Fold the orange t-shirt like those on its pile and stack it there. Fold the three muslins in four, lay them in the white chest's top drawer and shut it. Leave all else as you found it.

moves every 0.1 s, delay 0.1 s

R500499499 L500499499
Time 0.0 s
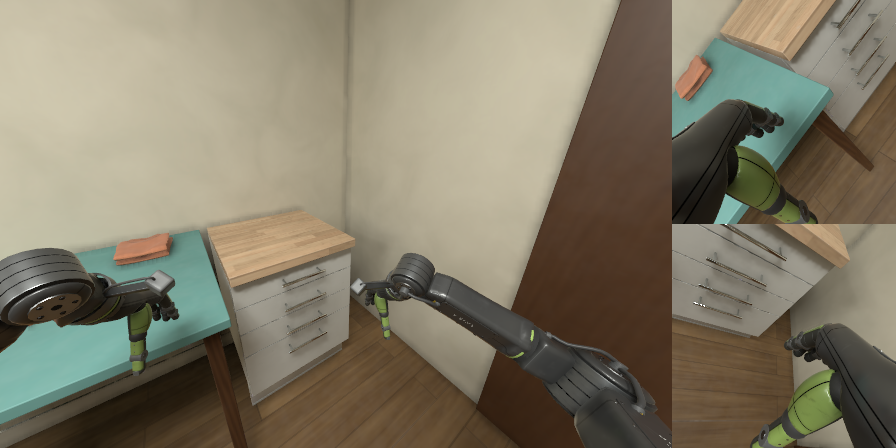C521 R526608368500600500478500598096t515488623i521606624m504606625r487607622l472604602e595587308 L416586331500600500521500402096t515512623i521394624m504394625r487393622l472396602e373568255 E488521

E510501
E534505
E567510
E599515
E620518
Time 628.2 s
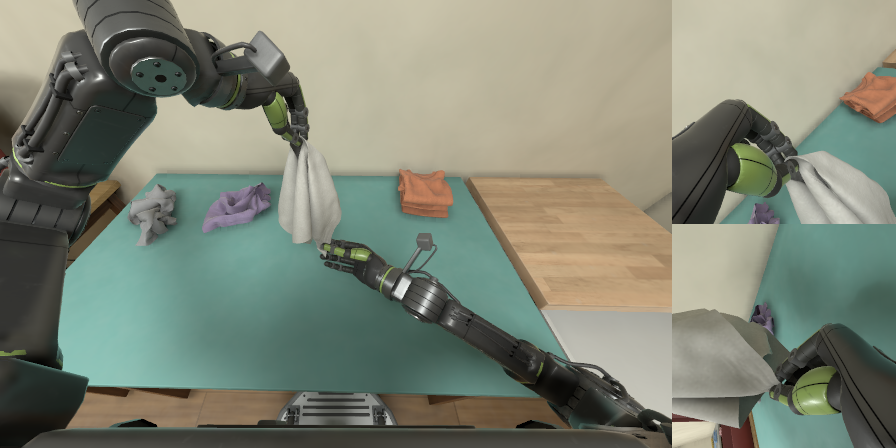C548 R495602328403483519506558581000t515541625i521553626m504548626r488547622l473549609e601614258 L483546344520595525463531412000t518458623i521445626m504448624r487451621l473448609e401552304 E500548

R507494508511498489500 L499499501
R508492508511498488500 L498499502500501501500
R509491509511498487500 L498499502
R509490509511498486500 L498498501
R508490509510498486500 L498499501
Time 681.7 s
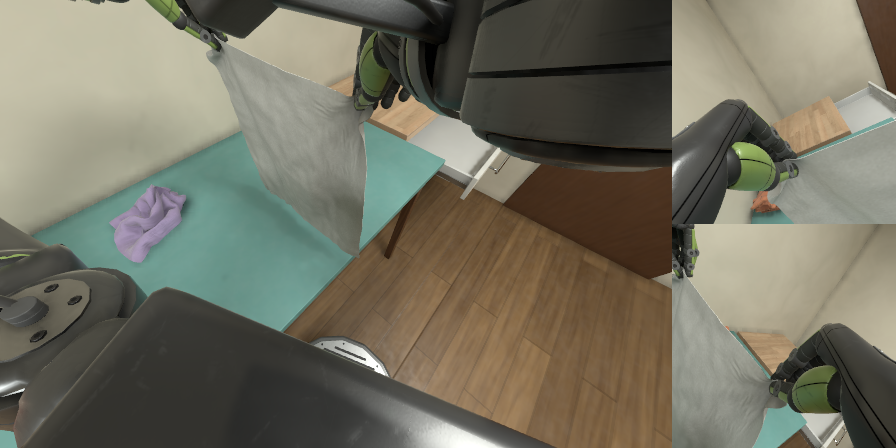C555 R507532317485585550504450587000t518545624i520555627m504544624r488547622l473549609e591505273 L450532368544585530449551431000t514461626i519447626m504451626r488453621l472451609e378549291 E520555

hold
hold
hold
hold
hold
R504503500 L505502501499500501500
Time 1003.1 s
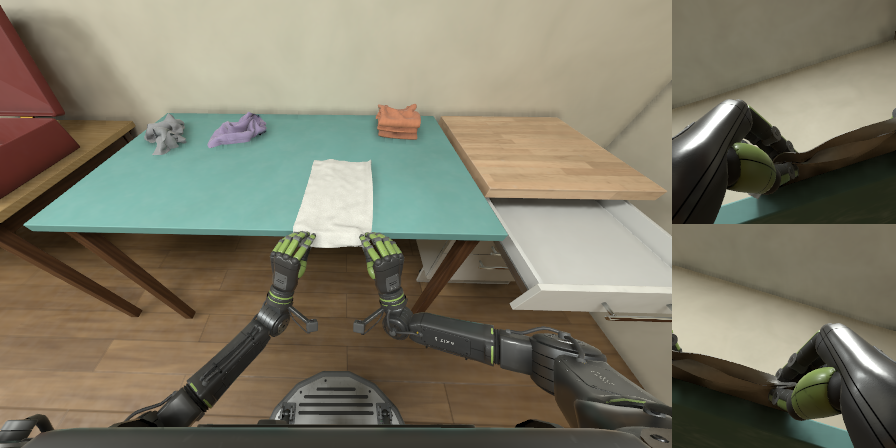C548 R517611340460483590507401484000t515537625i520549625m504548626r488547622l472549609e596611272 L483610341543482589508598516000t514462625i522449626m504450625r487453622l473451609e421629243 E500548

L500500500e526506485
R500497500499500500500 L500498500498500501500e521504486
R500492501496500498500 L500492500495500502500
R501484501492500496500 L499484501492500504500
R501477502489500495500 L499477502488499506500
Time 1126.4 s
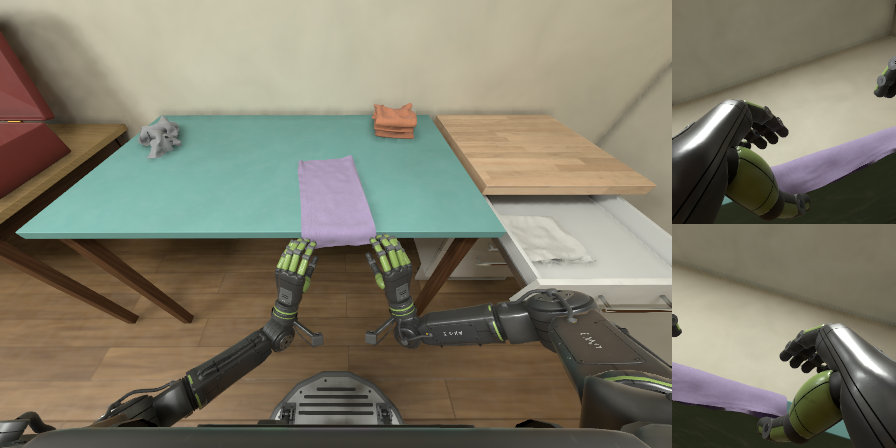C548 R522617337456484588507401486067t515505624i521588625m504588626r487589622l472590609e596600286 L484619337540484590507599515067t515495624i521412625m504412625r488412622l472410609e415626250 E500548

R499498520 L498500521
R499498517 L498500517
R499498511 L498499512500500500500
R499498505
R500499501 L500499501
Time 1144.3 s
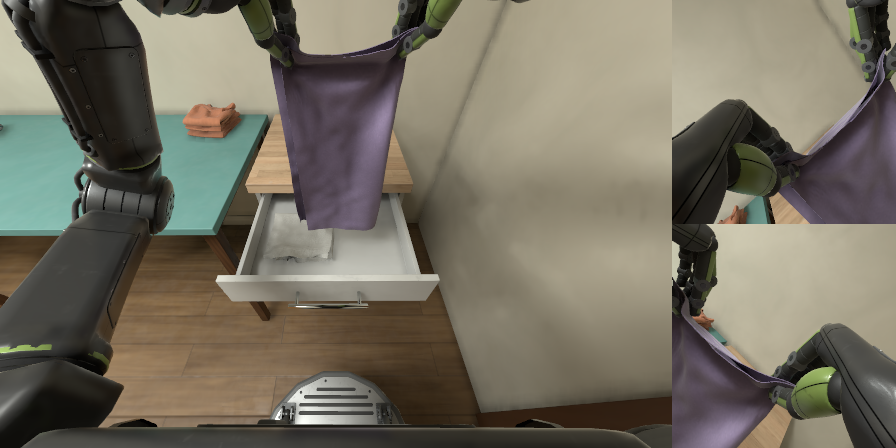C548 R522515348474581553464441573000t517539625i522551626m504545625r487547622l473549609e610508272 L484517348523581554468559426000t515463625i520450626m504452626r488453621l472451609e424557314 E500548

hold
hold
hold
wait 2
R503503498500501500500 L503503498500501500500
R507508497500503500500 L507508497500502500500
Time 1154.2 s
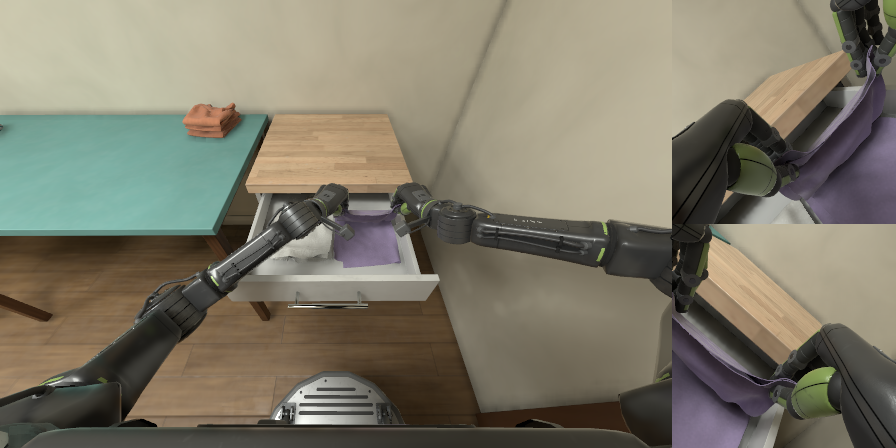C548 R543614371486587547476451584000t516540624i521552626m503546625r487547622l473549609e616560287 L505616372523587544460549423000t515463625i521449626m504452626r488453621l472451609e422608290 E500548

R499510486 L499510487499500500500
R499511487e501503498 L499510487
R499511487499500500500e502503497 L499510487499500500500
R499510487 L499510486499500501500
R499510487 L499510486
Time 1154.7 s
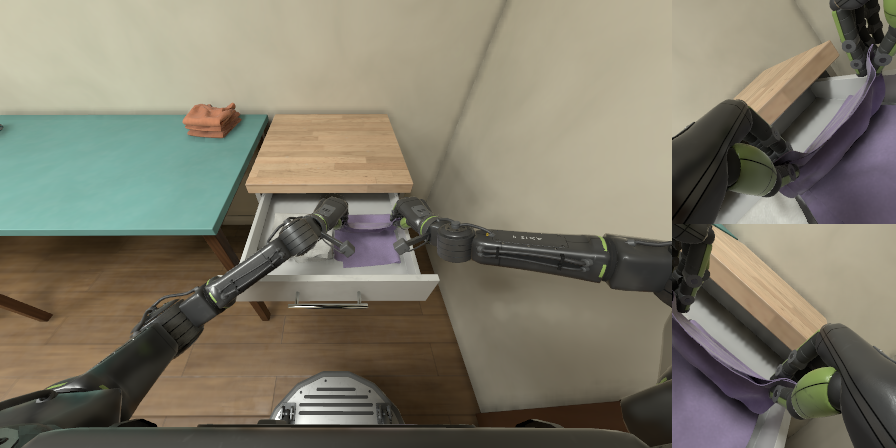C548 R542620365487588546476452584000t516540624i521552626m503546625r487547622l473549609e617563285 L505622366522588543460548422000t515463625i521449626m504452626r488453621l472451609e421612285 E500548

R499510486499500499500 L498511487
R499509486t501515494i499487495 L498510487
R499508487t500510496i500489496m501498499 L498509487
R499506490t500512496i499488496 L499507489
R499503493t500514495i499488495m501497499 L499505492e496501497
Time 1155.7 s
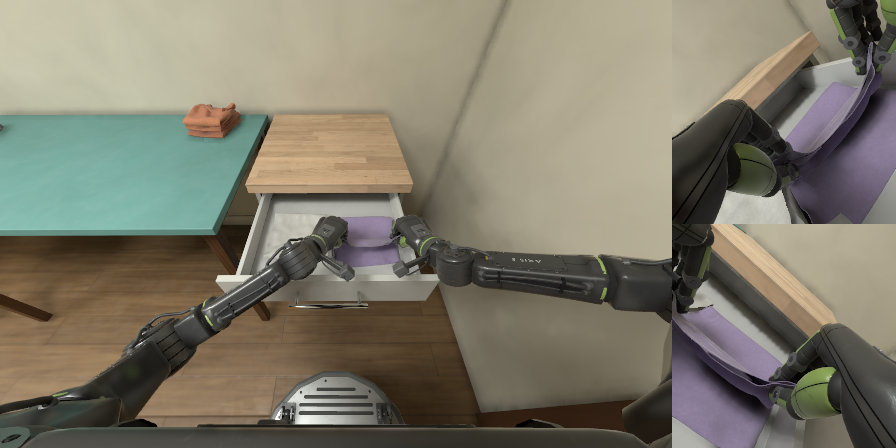C548 R542628355488589545475453585000t517538625i522550626m504545625r487547622l473549609e618568282 L504630356522588542459547422000t515463625i521449626m504452626r488453621l472451609e419616278 E500548

R500499498 L499500498
R500500497 L499501496499501500500
R499501496 L499503495
R499501496 L499503495498500501500
R500501496499499500500 L499504494
R500501496 L500503494499500501500
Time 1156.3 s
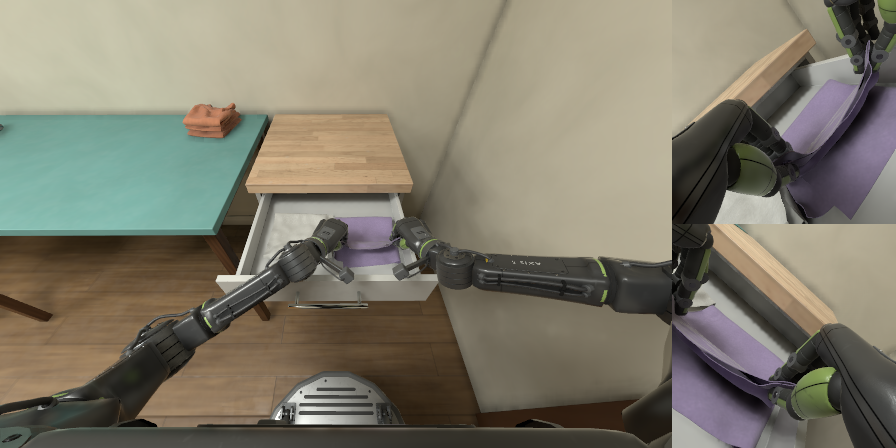C548 R542629354487589545475454585000t517538625i522550625m504545625r487547622l473549609e618568282 L504632354521589540459545421000t515463625i521449626m504452626r488453621l472451609e418617278 E500548

R500500497t499512496i498492497 L499503495
R500500497t500514496i498491497m501498499 L499501496499501500500
Rt499510497i499492497m501499499
Rt500511496i499491497
Rt500513496i499489496m500497499
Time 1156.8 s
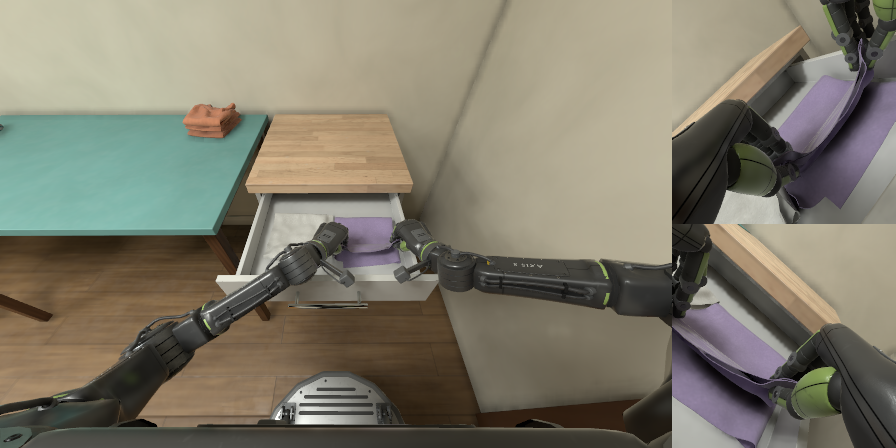C548 R542629353487589544475454585000t516539625i522551626m504546625r487547622l473549609e619568281 L504633353521590538458544421000t515463625i521449626m504452626r488453621l472451609e418617277 E500548

Rt499509497i498491497m500498499
hold
Rt499506497i498495498m500502499r500503500l499503500 Lt501484494i500508497m500502498r499497501l500497500
Rt499497499i500505500m500511501r499511501l499507501 Lt501497498i501494501m500492500r500492500l499488501
Rt499488500i500514501m500519501r499522502l499519500 Lt500509499i500485500m500479502r499482501l499481501
Rt499488500i500518500m500515501r500517501 Lt499513500i500483500m500484501r500484501l500481500
Rt499489500i500516499m500512500r501509499l500511500 Lt499514501i499486499m500488499r501490500l501489499
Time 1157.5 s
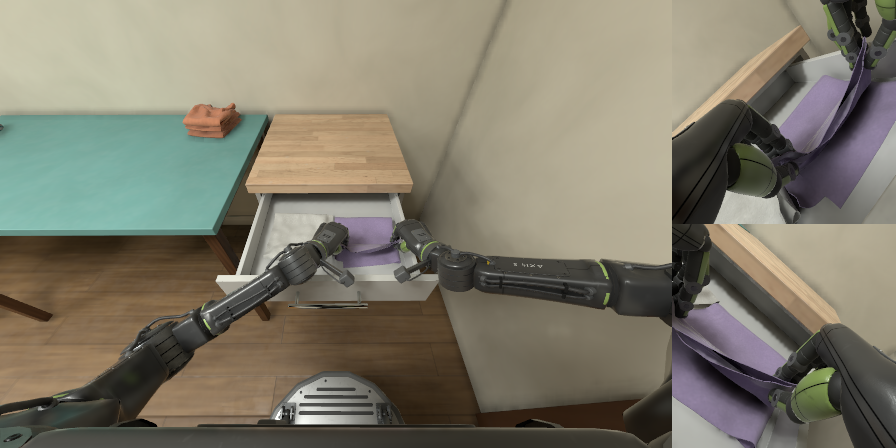C548 R542629353487589544475454585000t516536624i521551626m504552625r487553622l472554610e619568281 L504633353521590538458544421000t516461624i521446626m504448625r487448621l471445610e418617277 E500548

Rt500495500m500507500r501504498l501507499 Li500493499m500495498r501493499l501495499
Ri500503500l501504500 Lm500497499
hold
Rl500501500
hold
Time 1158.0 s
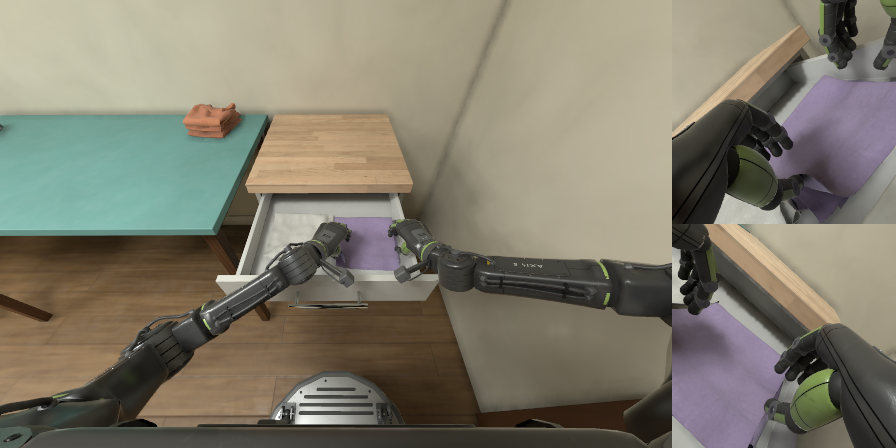C548 R542629353487589544475454585029t515525625i521569626m504569626r488569621l472571609e619568281 L504633352521590538458544421028t515475625i521431625m504431625r488431621l472429609e418617277 E500548

Lt500499500
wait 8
L499499499
hold
hold
L499499498
R499499497 L499498497500499501500
R498498495499501500500 L499498495499499501500
R499498494498501500500 L500498494
R499498494498500499500 L499498494499500501500
R499498494 L499497494498500501500
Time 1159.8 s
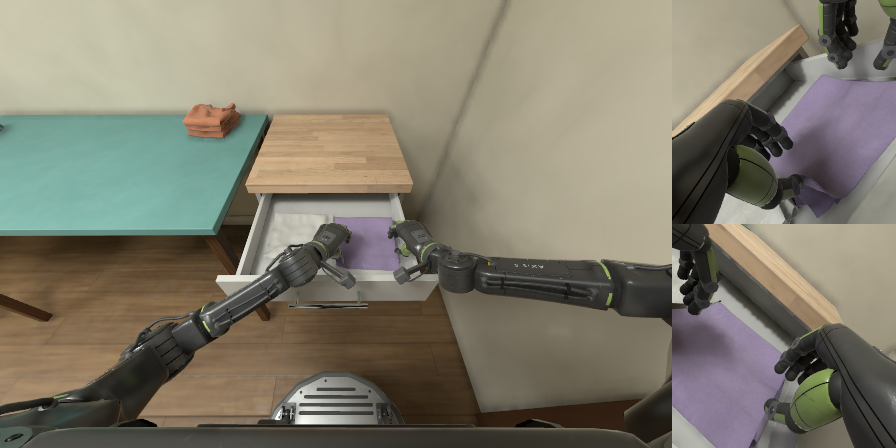C548 R542629351487590542475456586029t515525625i521569626m504569626r488569621l472571609e619568281 L504633351520591538458542420028t515475625i521431625m504431625r488431621l472429609e418617276 E500548

R498498495499500499500 L500496494
R498498495498500499500e500493503 L500497494499500501500
R498497495e500494502 L500497494498500501500
R499497495498500500500 L499496495
R500497495498500499500 L500495495499500501500
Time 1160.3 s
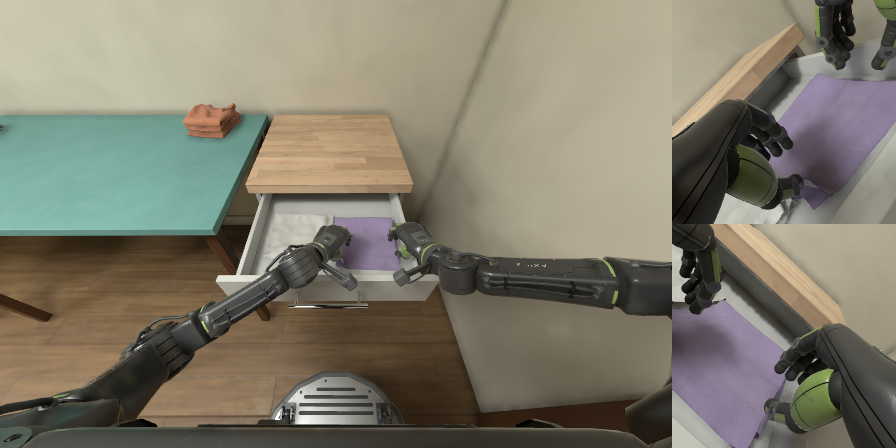C548 R541629348488591539475459588029t515525625i521569626m504569626r488569621l472571609e619566281 L504632348518592535457539418028t515475625i521431625m504431625r488431621l472429609e418617277 E500548

R499496495498500499500 L500496495498500501500
R499497495 L500495496498500501500
R499497496498500500500 L499495497
L499496497499500500500
hold
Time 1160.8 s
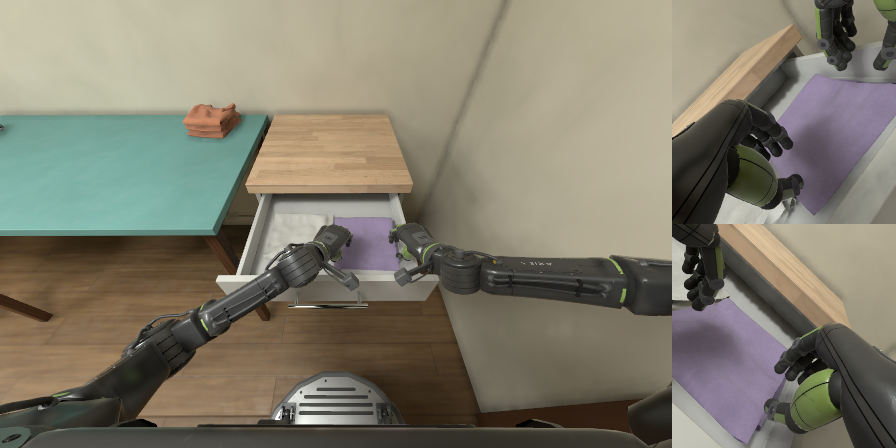C548 R541628346489593536475462589029t515525625i521569626m504569626r488569621l472571609e620565281 L504630346516593532457536417028t515475625i521431625m504431625r488431621l472429609e419617278 E500548

hold
R499491500500500499500 L499490500
R498482500 L499480500
R498474499 L498472500
R498469499 L497467500501500499500
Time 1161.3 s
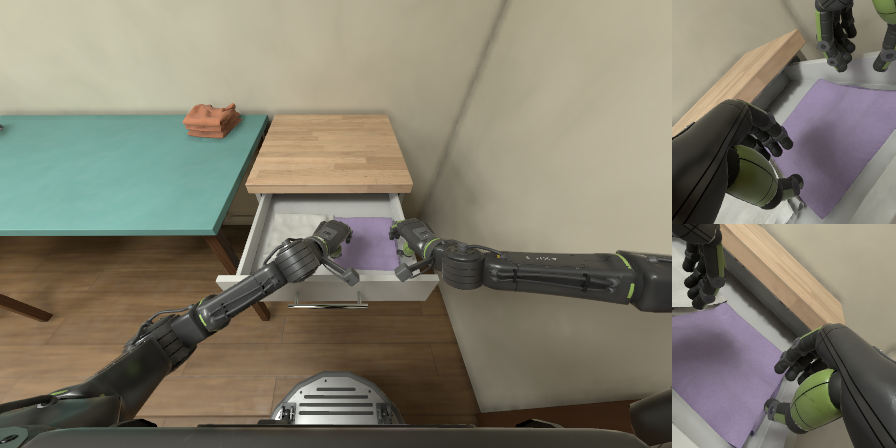C548 R541623346490593536474463589029t515525625i521569626m504569626r488569621l472571609e620563281 L504625345516593531457536417028t515475625i521431625m504431625r488431621l472429609e419616280 E500548

R498467500501500500500 L493465500
R498468500502500500500e503483498 L489466501502499499500
R498468500503500500500 L484467501503498499500
R498469500503501501500 L481468500504497498500e488489507
R498470500504501501500 L478469500504496498500
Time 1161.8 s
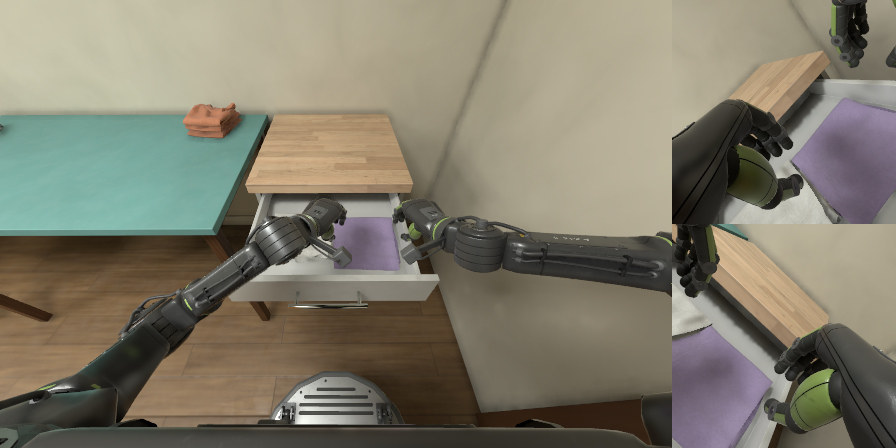C548 R541606347489592539475460588029t515525625i521569626m504569626r488569621l472571609e622555279 L498606346518592536459540418028t515475625i521431625m504431625r488431621l472429609e417610285 E500548

R497470500504500501500 L476470501504496498500
R497471500504500501500 L475470501504496498500
R497471500504501501500 L475470500503496499500
R497471500 L476470500503496499500
R498472501502500500500e500486499 L477471501503496499500
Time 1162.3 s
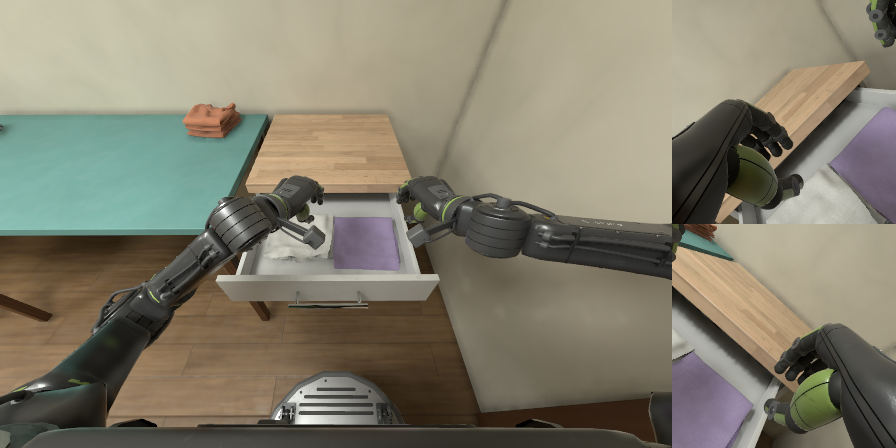C548 R540590347488588545477453585029t515525625i521569626m504569626r488569621l472571609e623550278 L485590347517588543467547418028t515475625i521431625m504431625r488431621l472429609e410604287 E500548

R497472501503500500500 L477472501502497499500
R497472500503500501500 L477472500502497499500
R497472500 L476472500502496500500
R497472500502500500500 L476472500502496500500
R496473500503500500500 L476473500502496499500
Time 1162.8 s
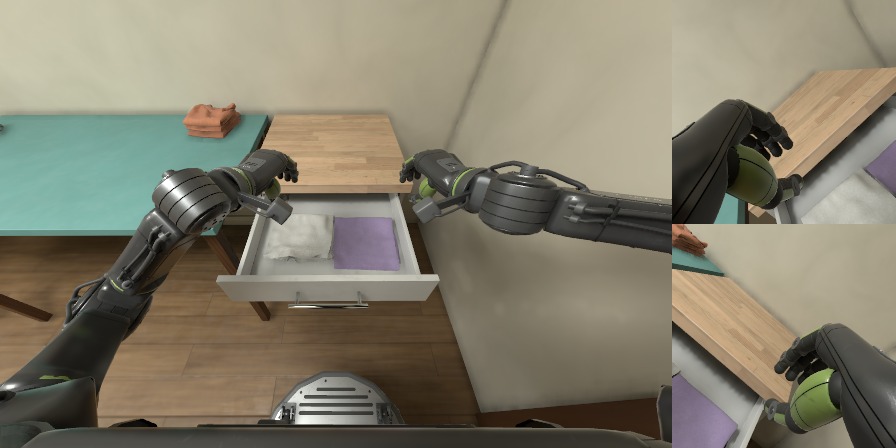C548 R538575348487586549477450583029t515525625i521569626m504569626r488569621l472571609e623544277 L473575348516586548473551418028t515475625i521431625m504431625r488431621l472429609e403597289 E500548

R496474500 L476475500502496499500
R497479500501500501500e499489499 L480480500502497500500
R498485500501500501500 L486486499501498500500
R499492499 L493492499
R500497499
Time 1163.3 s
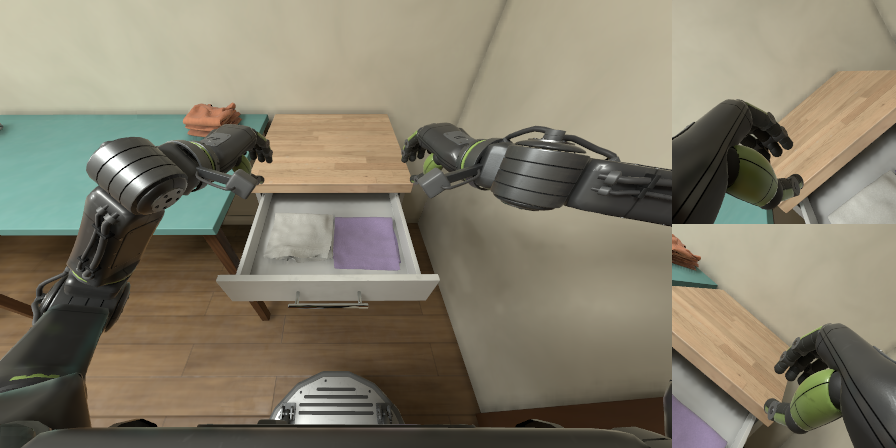C548 R537564349486585551478447582029t515525625i521569626m504569626r488569621l472571609e622539277 L462564348514585551478553418028t515475625i521431625m504431625r488431621l472429609e398591290 E500548

hold
hold
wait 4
R500497499 L500498499e498496499
R500492499e500493500 L500492499e498491499
R499484499e500485500 L500484499e499485500
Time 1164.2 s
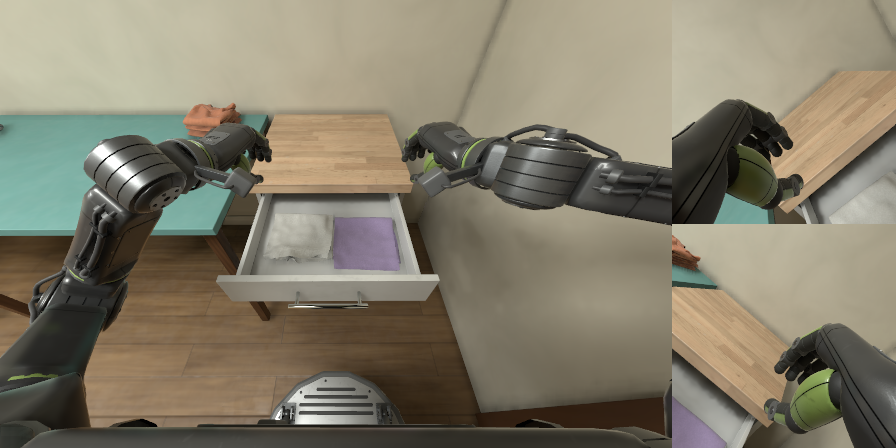C548 R537564348486585551478447582029t515525625i521569626m504569626r488569621l472571609e622539277 L462564348514585551478553418028t515475625i521431625m504431625r488431621l472429609e397590290 E500548

R499478499e500480500 L500478499e500480501
R500473499e500477500 L499474499e501476503
R500474499e500478499 L499474499e501477503
R500479499e500481500 L500479498e500480501
R499482498e500482500 L500482498e500482499
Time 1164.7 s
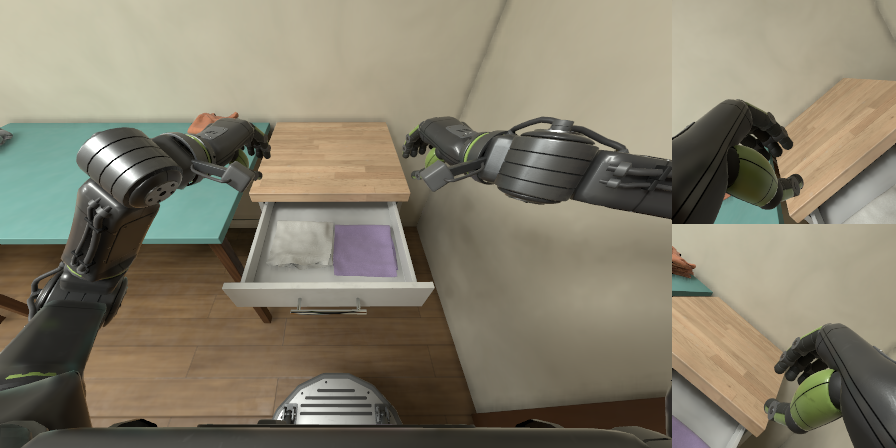C548 R537562348486585551478447582029t515525625i521569626m504569626r488569621l472571609e621538277 L462562348514585551478553418028t515475625i521431625m504431625r488431621l472429609e397588291 E500548

R499480498e500481500 L500480499e501481500
R500479499e500480500 L500478499e501480500
R500479499e500479500 L499479499e500479499
R500479499e500480500 L499480499e499480499
R499482499e500482500 L500482499e500482499
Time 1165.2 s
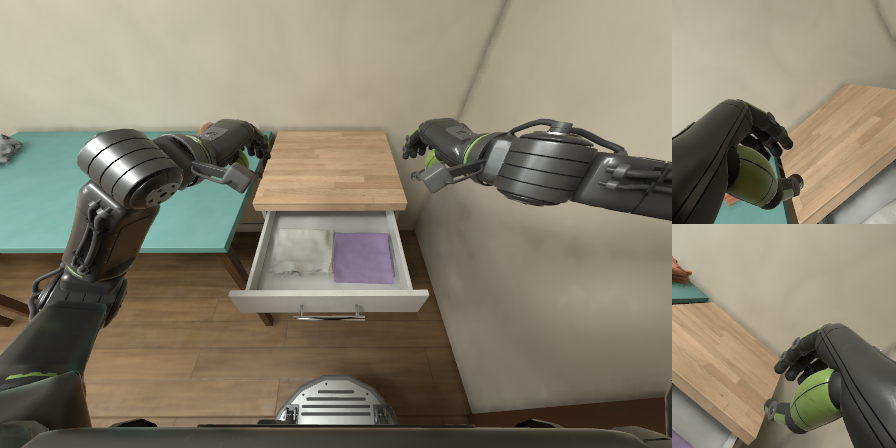C548 R537562348486585551478447582029t515525625i521569626m504569626r488569621l472571609e621539277 L462562348514585551478553418028t515475625i521431625m504431625r488431621l472429609e397590290 E500548

R500488499e500486501 L500488499e499487496
hold
hold
hold
hold
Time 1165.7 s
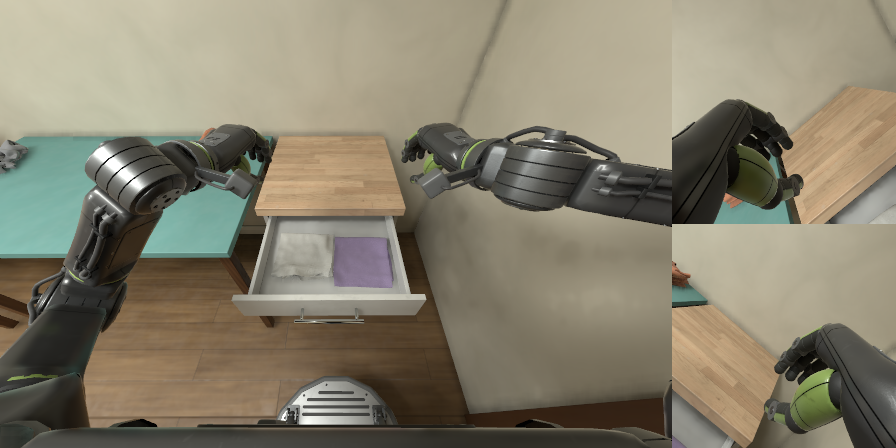C548 R537564348486585551478447582029t515525625i521569626m504569626r488569621l472571609e622539277 L462564348514585551478553418028t515475625i521431625m504431625r488431621l472429609e397590289 E500548

hold
hold
B500503500
B501506500
B502510500
B503513500
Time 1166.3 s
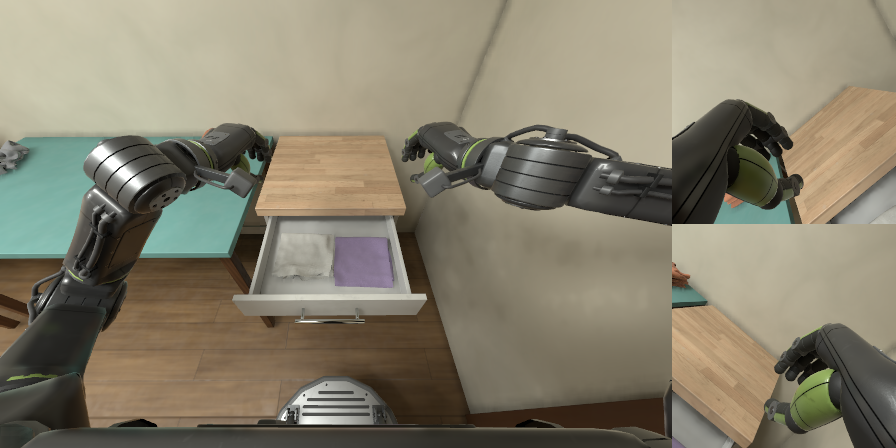C548 R537564348486585551478447582029t515525625i521569626m504569626r488569621l472571609e621539277 L462564348513585551478553418028t515475625i521431625m504431625r488431621l472429609e396590289 E500548

B503517500
R498499499 B504520500
B505523500
B505526500
L499499499 B505530500
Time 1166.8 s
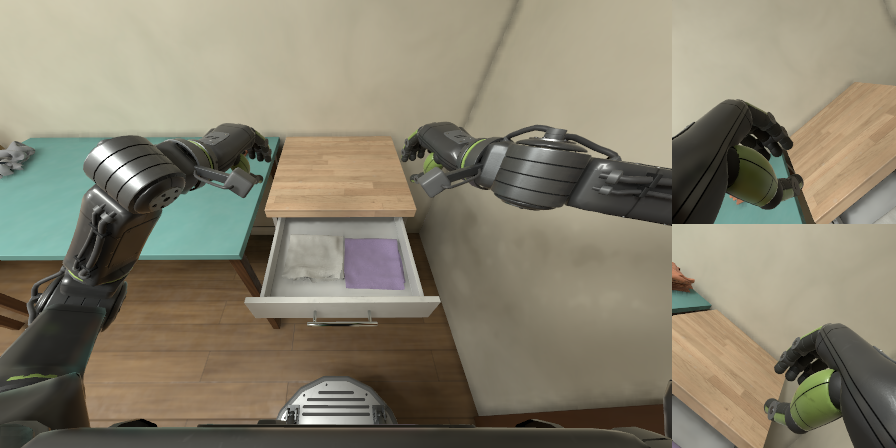C548 R537564348486585551478447582029t515525625i521569626m504569626r488569621l472571609e621539277 L462564348514585551478553418028t515475625i521431625m504431625r488431621l472429609e396590289 E500548

B506533500
B507536500
B508539500
B508542500
B508545501
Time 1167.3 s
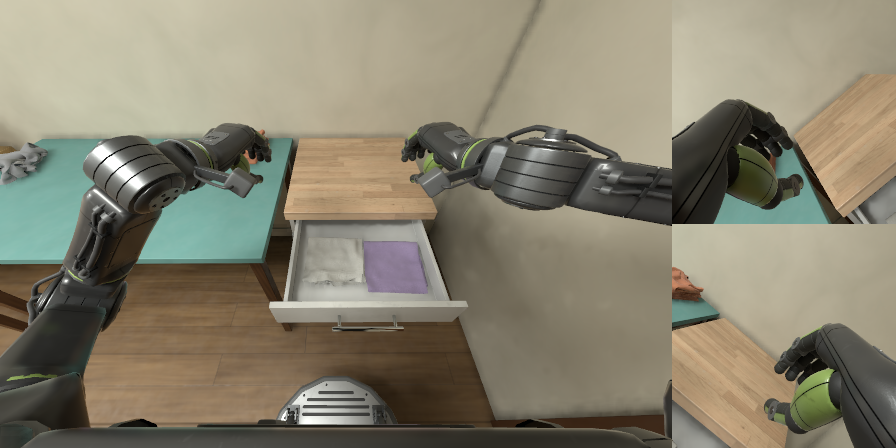C548 R537564348486585551478447582029t515525625i521569626m504569626r488569621l472571609e621539277 L462564348514585551478553418028t515475625i521431625m504431625r488431621l472429609e396590289 E500548

B509547501
B510550500
B510553500
B510555500
B511556500
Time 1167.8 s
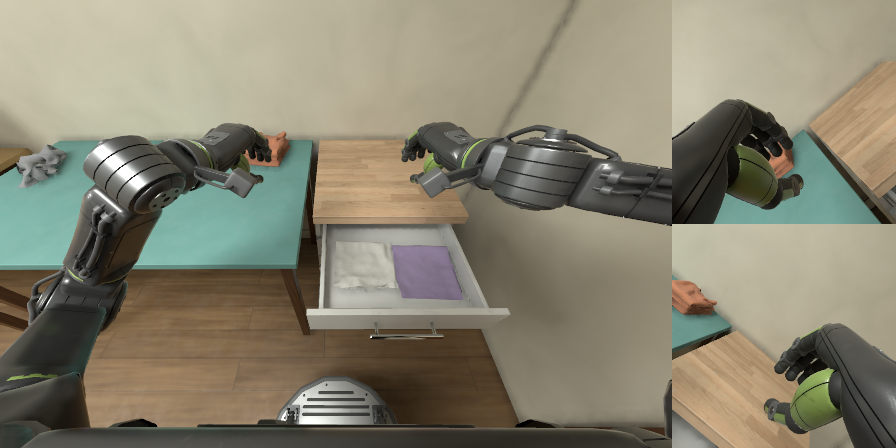C548 R537564348486585551478447582029t515525625i521569626m504569626r488569621l472571609e621539277 L462564348513585551478553418028t515475625i521431625m504431625r488431621l472429609e396590289 E500548

B511559500
B511561500
B512562500
B513564501
B513565501
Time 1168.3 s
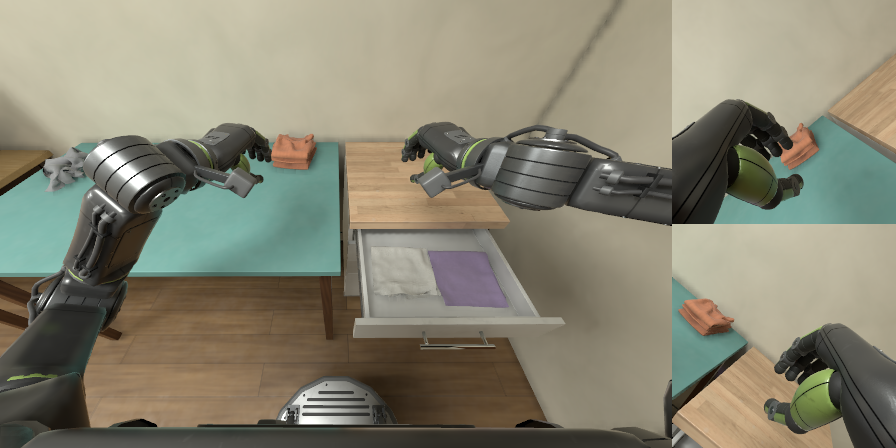C548 R537564348486585551478447582029t515525625i521569626m504569626r488569621l472571609e621539277 L462564348514585551478553418028t515475625i521431625m504431625r488431621l472429609e397590290 E500548

B513567500
B513569500
B513569500
B513570500
B513570500
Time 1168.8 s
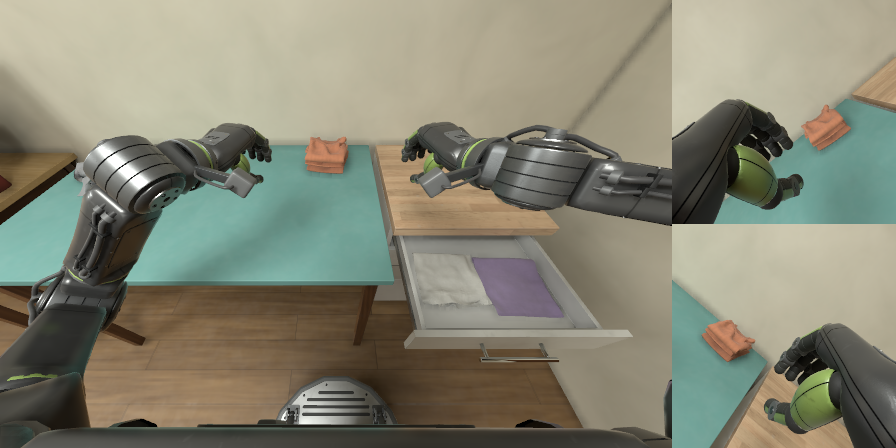C548 R537564348486585551478447582029t515525625i521569626m504569626r488569621l472571609e621539277 L462564348514585551478553418028t515475625i521431625m504431625r488431621l472429609e397590289 E500548

B513571500
B513571500
B514571501
B514571501
B513571500
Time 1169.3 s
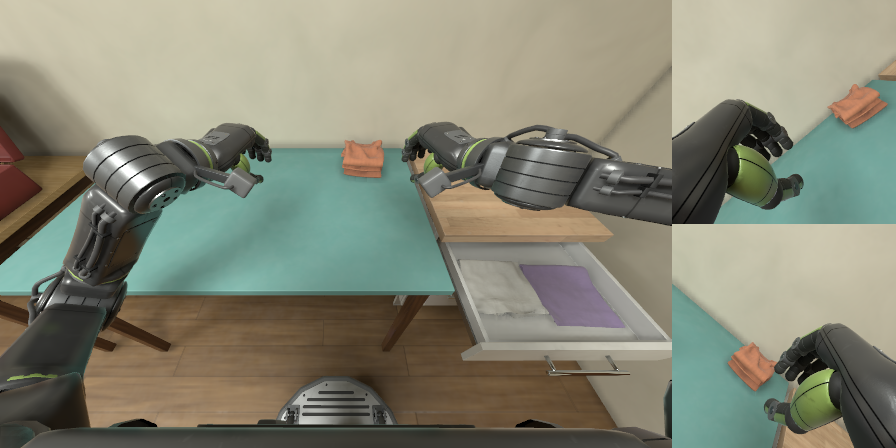C548 R537564348486585551478447582029t515525625i521569626m504569626r488569621l472571609e622539277 L462564348514585551478553418028t515475625i521431625m504431625r488431621l472429609e397590290 E500548

B513570500
B513569500
B513568500
B513568500
B513567501
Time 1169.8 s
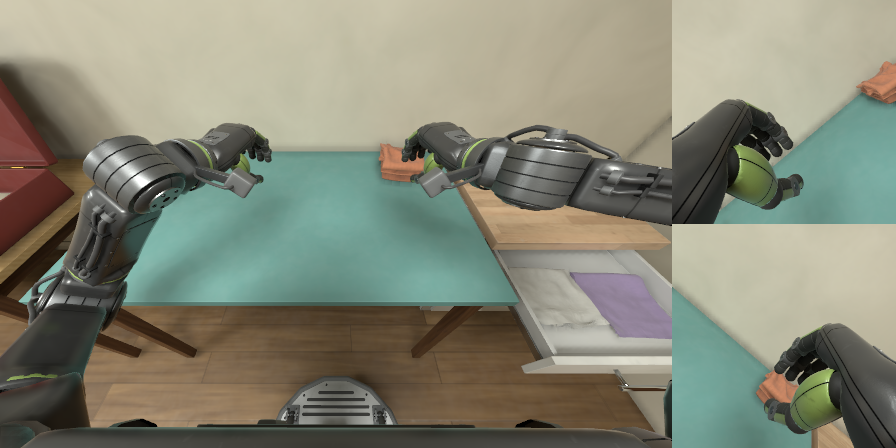C548 R537564348486585551478447582029t515525625i521569626m504569626r488569621l472571609e622539277 L462564348514585551478553418028t515475625i521431625m504431625r488431621l472429609e397590289 E500548

B513566501
B512564500
B512563500
B512561500
B511558500
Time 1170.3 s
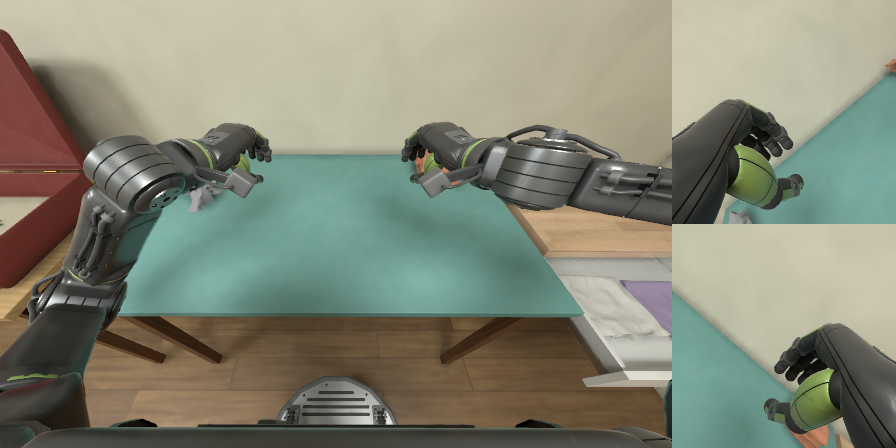C548 R537564348486585551478447582029t515525625i521569626m504569626r488569621l472571609e622539277 L462564348514585551478553418028t515475625i521431625m504431625r488431621l472429609e397590289 E500548

B511557500
B510555500
B510552500
B509549500
B509547500
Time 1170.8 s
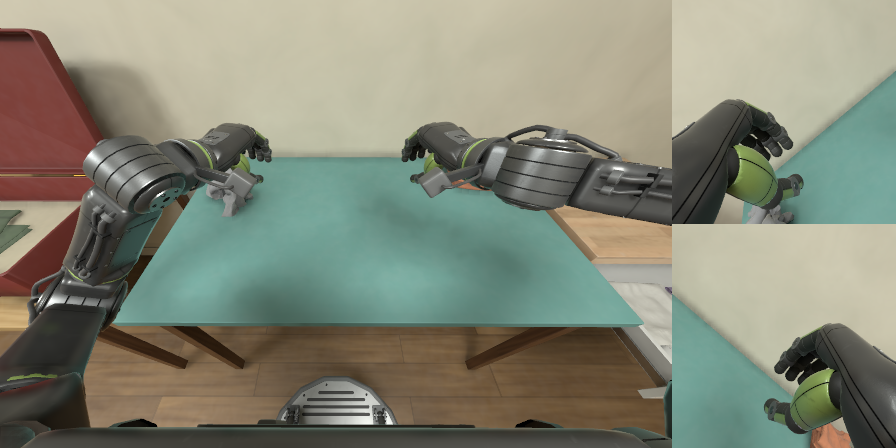C548 R537564348487585551478447582029t515525625i521569626m504569626r488569621l472571609e622539277 L462564348514585551478553418028t515475625i521431625m504431625r488431621l472429609e397590289 E500548

B509544500
B508542501
B507539501
B507536500
B506533500
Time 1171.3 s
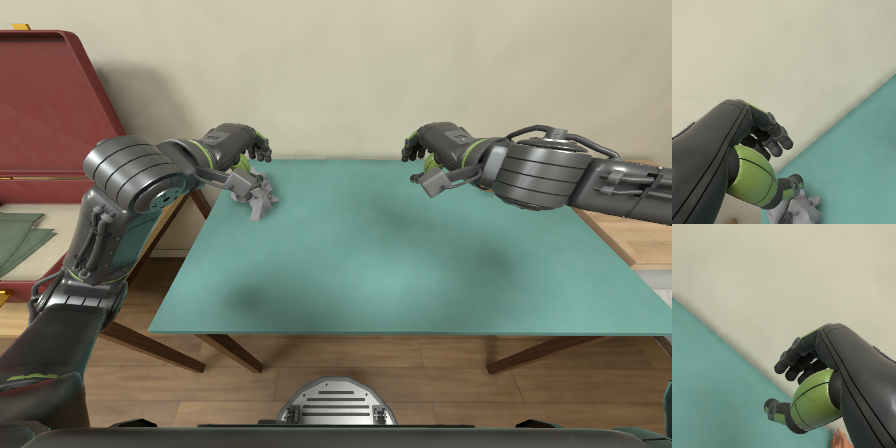C548 R537564348487585551478447582029t515525625i521569626m504569626r488569621l472571609e622539277 L462564348514585551478553418028t515475625i521431625m504431625r488431621l472429609e397590289 E500548

B506530500
B505526500
B504522500
B504520500
B503517500
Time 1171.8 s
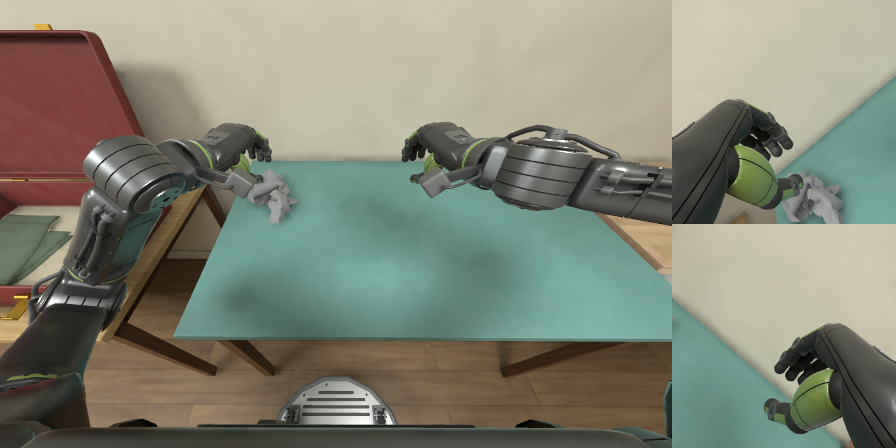C548 R537564348487585551478447582029t515525625i521569626m504569626r488569621l472571609e622539277 L462564348514585551478553418028t515475625i521431625m504431625r488431621l472429609e397590289 E500548

B502513500
B502509500
B502506500
hold
hold
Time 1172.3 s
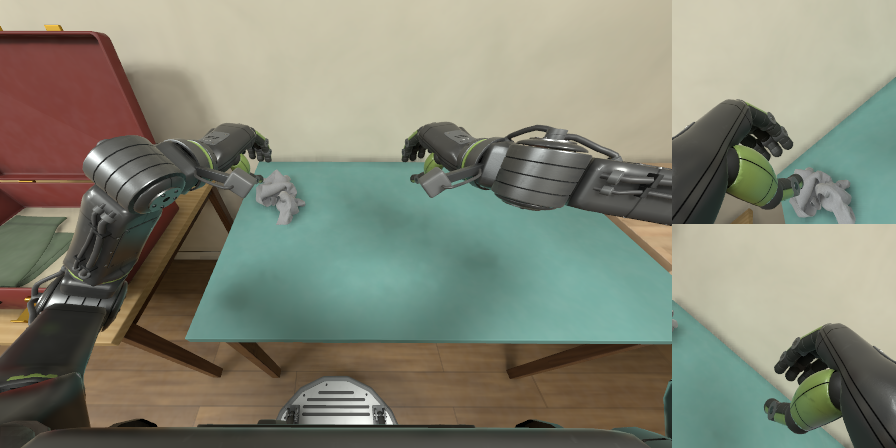C548 R537564348487585551478447582029t515525625i521569626m504569626r488569621l472571609e622539277 L462564348514585551478553418028t515475625i521431625m504431625r488431621l472429609e397590289 E500548

hold
hold
hold
hold
hold
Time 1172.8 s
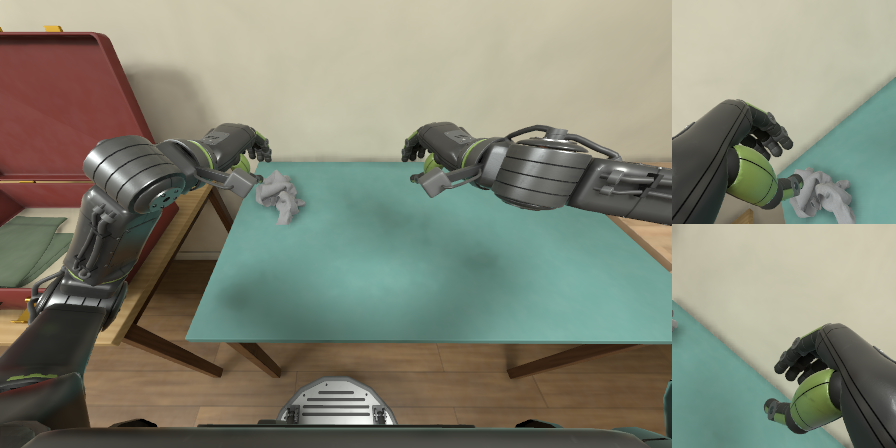C548 R537564348486585551478447582029t515525625i521569626m504569626r488569621l472571609e622539277 L462564348514585551478553418028t515475625i521431625m504431625r488431621l472429609e397590289 E500548

Rt512506500i500509501m500504501r500501500
Rt537522493i502533497m500523504r499511502l499503500
Rt550542479i504556487m500555498r498534501l495516498
Rt540556463i505558476m500569484r496561487l491534491
Rt507560455i504543474m501559474r496560477l490540483
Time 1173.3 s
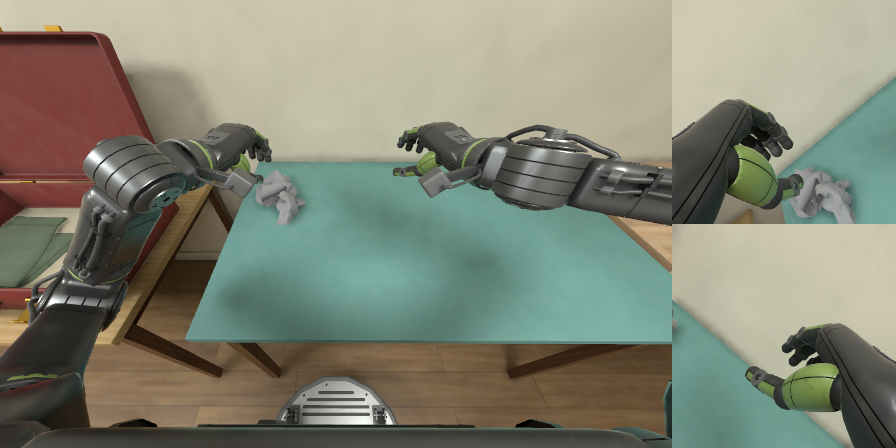C548 R537564348486585551478447582042t559551614i524611621m504606629r486591624l470580609e622539277 L462564348514585551478553418028t515475625i521431625m504431625r488431621l472429609e397590289 E500548

Rt491543466i502522482r497538479l493534479
Rt493520482i501508492l497519485
Rt497502499i497494506m500498502r500502498l499509492
Rt498485511i491464525m499463520r501484511l500496503
Rt488472515i490432529m500414510r504433515l504463517
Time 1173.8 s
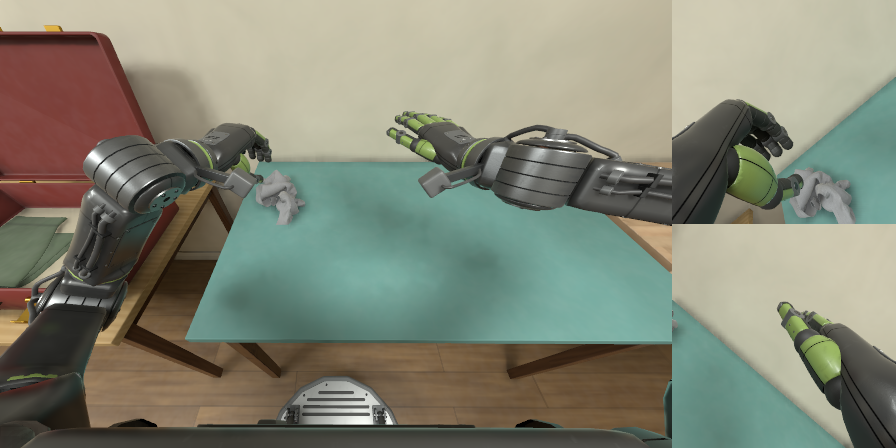C548 R537564348486585551478447582028t561600576i525638603m505648607r483640603l461621587e622539277 L462564348514585551478553418028t515475625i521431625m504431625r488431621l472429609e397590289 E500548

Rt476460509i493421518m501404474r507405483l513427502
Rt465455495i498441504m502432454r506421452l516427471
Rt474468494r504463454l509454458
Rt484481493l504488470
Rt495495497i500498500m500499496r500499493l503500489
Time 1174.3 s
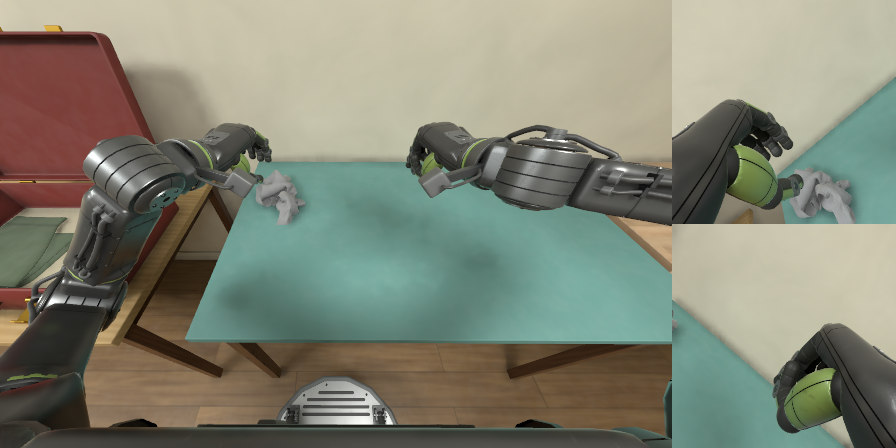C548 R537564348486585551478447582000t525548583i516554626m506545580r490540572l476538566e622539277 L462564348514585551478553418028t515475625i521431625m504431625r488431621l472429609e397590289 E500548

R499499499t498498498i500497499m500499495r500501495l501500496
R492503502500499500500t499499499i501496499
R484509506
R476515511501498500500
R469518514501497500500
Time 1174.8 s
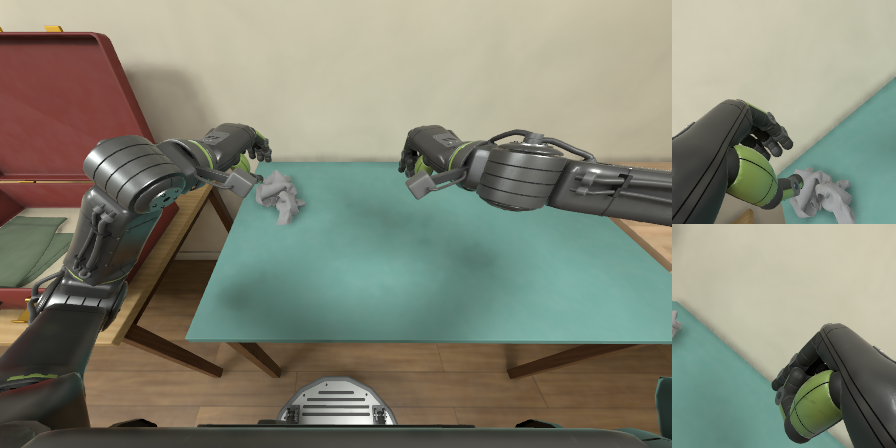C548 R532567351486585551477447582000t522544580i517548625m506543575r490541567l478539560e619539281 L462564348514585551478553418028t515475625i521431625m504431625r488431621l472429609e397590289 E500548

R466520514501496501500
R467521513501496501500e475508528
R468521513501497500500e474508527
R468520513501497500500e474510525
R468522513500497501500
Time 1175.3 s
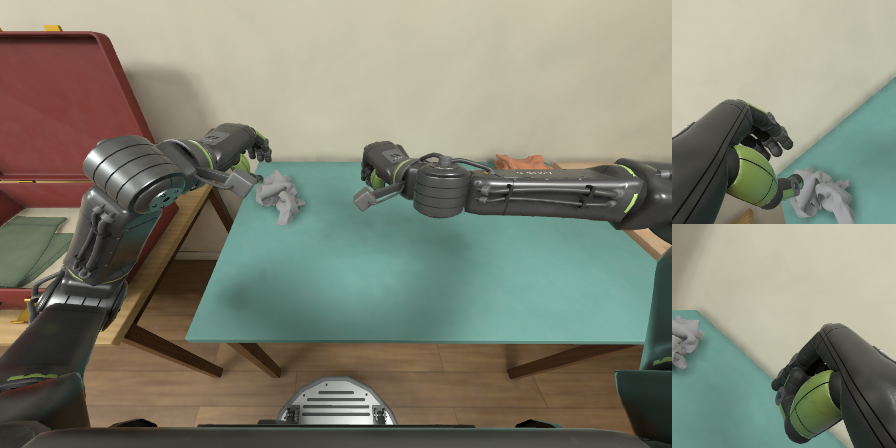C548 R514579359482584551471446579000t521544580i517548625m506543575r490541566l478539560e606543297 L462564348514585551478553418028t515475625i521431625m504431625r488431621l472429609e397590289 E500548

R468522513500497501500
R468521514501497500500
R468522513501497500500e470515518
R467522512500496501500e471514516
R467521512500496501500e471516513
